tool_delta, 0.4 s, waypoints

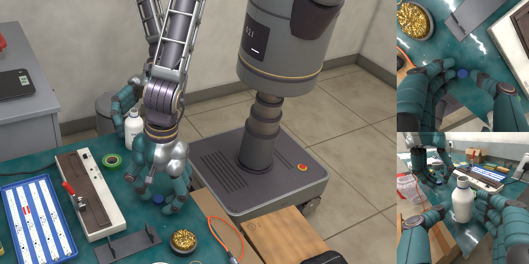R -129 842 1026, -17 34 -93, -98 0 18, 71, tips 0 -51 232, 37 49 234, 0 49 234, -37 49 235. L -33 877 770, 0 100 0, -98 0 18, 42, tips 0 37 232, 37 -34 235, 0 -34 235, -37 -34 235. Camera 907, 6 63 77, 100 -9 0

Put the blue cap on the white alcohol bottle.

R500500505499499500499t500502500i500497500m500497500r500498499 L500500502500501500499t500498500i500503500m500502500r500502500
